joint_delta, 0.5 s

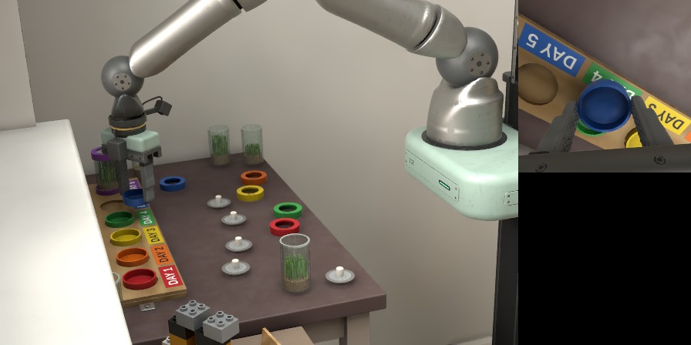R joints 4 55 -4 69 4 57 -45, 687 -73 69, -1 0 -100, -60 80 1, 54. Torso joints 480. Camera 842 1422 659, -24 -90 -36, -96 28 -5

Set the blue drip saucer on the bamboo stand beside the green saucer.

R577604533325465566316498
